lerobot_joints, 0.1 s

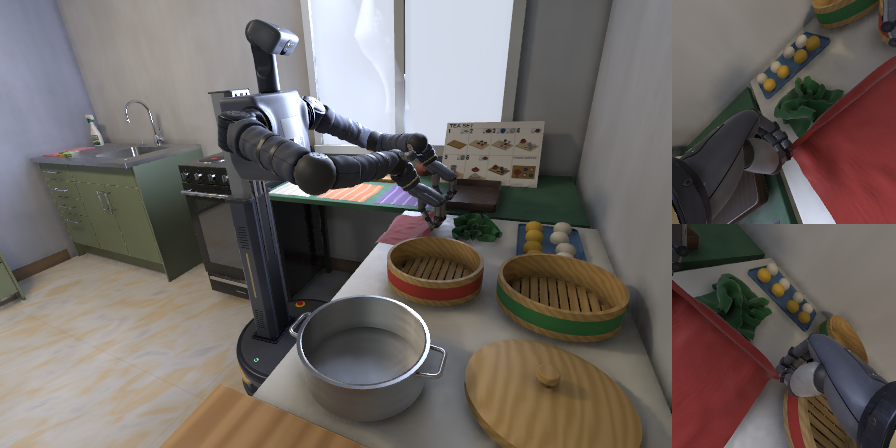R joints 76 26 -92 97 40 -71 75, 580 -45 88, 0 -1 -100, 100 9 0, 0, tips 13 49 120, 20 56 125, 4 54 124, -12 51 122, -28 52 109. L joints 50 43 -56 101 40 -69 39, 591 189 86, -1 0 -100, -98 18 1, 0, tips 17 -44 122, 20 -59 126, 4 -55 125, -13 -51 122, -28 -53 109. Torso joints 681. Base. Camera 708 -1027 521, -38 84 -39, 92 38 -8
{"right_j1.pos": 75.5, "right_j2.pos": 26.5, "right_j3.pos": -92.3, "right_j4.pos": 97.5, "right_j5.pos": 39.8, "right_j6.pos": -71.1, "right_j7.pos": 75.0, "right_grip.pos": 0, "right_thumb_x.pos": 12.6, "right_thumb_y.pos": 49.5, "right_thumb_z.pos": 120.3, "right_index_x.pos": 20.1, "right_index_y.pos": 55.9, "right_index_z.pos": 125.3, "right_middle_x.pos": 3.7, "right_middle_y.pos": 53.6, "right_middle_z.pos": 123.8, "right_ring_x.pos": -12.2, "right_ring_y.pos": 51.1, "right_ring_z.pos": 121.7, "right_little_x.pos": -27.7, "right_little_y.pos": 52.2, "right_little_z.pos": 109.2, "left_j1.pos": 49.6, "left_j2.pos": 42.9, "left_j3.pos": -56.3, "left_j4.pos": 100.9, "left_j5.pos": 40.2, "left_j6.pos": -68.9, "left_j7.pos": 39.4, "left_grip.pos": 0, "left_thumb_x.pos": 16.6, "left_thumb_y.pos": -44.3, "left_thumb_z.pos": 122.3, "left_index_x.pos": 20.0, "left_index_y.pos": -59.0, "left_index_z.pos": 125.5, "left_middle_x.pos": 4.0, "left_middle_y.pos": -55.1, "left_middle_z.pos": 125.1, "left_ring_x.pos": -12.6, "left_ring_y.pos": -51.1, "left_ring_z.pos": 121.7, "left_little_x.pos": -28.0, "left_little_y.pos": -53.1, "left_little_z.pos": 109.4, "t1.pos": 681.4, "forward.pos": 0.0, "left.pos": 0.0, "turn_left.pos": 0.0}

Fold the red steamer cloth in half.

{"right_j1.pos": 75.5, "right_j2.pos": 26.4, "right_j3.pos": -92.3, "right_j4.pos": 97.2, "right_j5.pos": 39.8, "right_j6.pos": -71.0, "right_j7.pos": 74.9, "right_grip.pos": 0, "right_thumb_x.pos": 18.8, "right_thumb_y.pos": 68.3, "right_thumb_z.pos": 110.2, "right_index_x.pos": 19.7, "right_index_y.pos": 40.1, "right_index_z.pos": 118.8, "right_middle_x.pos": 4.7, "right_middle_y.pos": 48.7, "right_middle_z.pos": 121.5, "right_ring_x.pos": -12.2, "right_ring_y.pos": 51.0, "right_ring_z.pos": 121.7, "right_little_x.pos": -27.7, "right_little_y.pos": 52.2, "right_little_z.pos": 109.2, "left_j1.pos": 49.6, "left_j2.pos": 43.1, "left_j3.pos": -56.1, "left_j4.pos": 101.0, "left_j5.pos": 40.2, "left_j6.pos": -69.0, "left_j7.pos": 39.5, "left_grip.pos": 0, "left_thumb_x.pos": 19.1, "left_thumb_y.pos": -67.9, "left_thumb_z.pos": 110.2, "left_index_x.pos": 19.7, "left_index_y.pos": -41.9, "left_index_z.pos": 118.4, "left_middle_x.pos": 4.4, "left_middle_y.pos": -47.9, "left_middle_z.pos": 121.2, "left_ring_x.pos": -12.6, "left_ring_y.pos": -51.1, "left_ring_z.pos": 121.7, "left_little_x.pos": -28.0, "left_little_y.pos": -53.0, "left_little_z.pos": 109.4, "t1.pos": 681.4, "forward.pos": 0.0, "left.pos": 0.0, "turn_left.pos": 0.0}
